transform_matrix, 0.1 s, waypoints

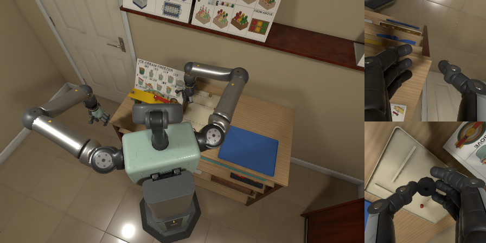R 533 -264 196, 2 0 -100, 99 13 2, 24, tips 0 -19 145, 23 16 146, 0 22 147, -23 16 146. L 507 339 171, 1 0 -100, 41 91 0, 40, tips 0 30 145, 23 -28 147, 0 -28 146, -23 -28 147. Base. Camera -310 22 1327, 51 -15 -85, -24 -97 3
right matrix: -0.135 0.991 0.017 0.533 0.991 0.135 -0.001 -0.264 -0.003 0.017 -1.000 0.196; gripper: 0.024; thumb: 0.000 -0.019 0.145; index: 0.023 0.016 0.146; middle: 0.000 0.022 0.147; ring: -0.023 0.016 0.146
left matrix: -0.910 0.414 0.005 0.507 0.414 0.910 -0.002 0.339 -0.005 0.001 -1.000 0.171; gripper: 0.040; thumb: 0.000 0.030 0.145; index: 0.023 -0.028 0.147; middle: 0.000 -0.028 0.146; ring: -0.023 -0.028 0.147
base: 0.000 0.000 0.000

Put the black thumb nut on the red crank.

right matrix: -0.204 0.979 0.016 0.555 0.979 0.204 0.000 -0.227 -0.003 0.015 -1.000 0.229; gripper: 0.010; thumb: 0.000 -0.015 0.143; middle: 0.000 0.014 0.145
left matrix: -0.909 0.417 0.002 0.507 0.417 0.909 -0.015 0.339 -0.008 -0.013 -1.000 0.171; gripper: 0.041; middle: 0.000 -0.028 0.147; ring: -0.023 -0.029 0.147
